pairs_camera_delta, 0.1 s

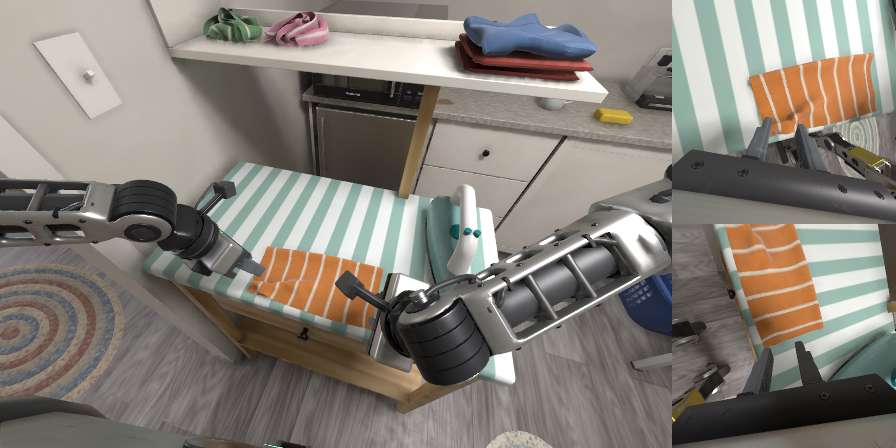R 73 147 429, -10 22 97, 32 -92 24, 31. L -162 77 480, 34 44 83, 75 40 -52, 33. Base. Head 9 49. Camera 1356, 0 -66 -75

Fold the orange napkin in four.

R: position x=+9 y=-10 z=-10 rotation rx=-1.4 ry=-1.4 rz=+0.7 | L: position x=+10 y=-16 z=-7 rotation rx=-1.8 ry=-2.1 rz=-1.7 | base forward=+0 left=+0 turn_left=+0.0 | head pan=+0.0 tilt=-0.1
